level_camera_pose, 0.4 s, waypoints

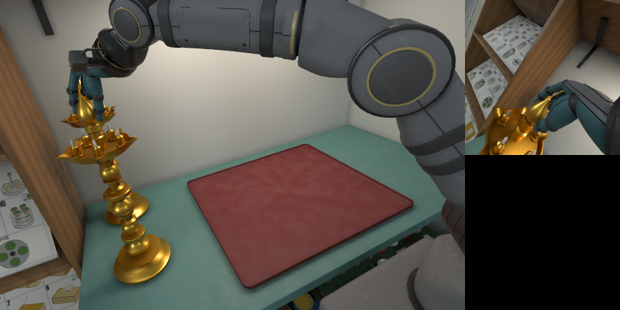R -279 119 447, -40 91 5, -72 -35 60, 15, tips 1 18 105, 24 54 106, 6 37 59. Base. Camera 1378, -5 47 88, 100 10 0
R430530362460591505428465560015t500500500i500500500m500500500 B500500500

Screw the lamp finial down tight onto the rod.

R430530362460591505428465560005t515513497i491491497
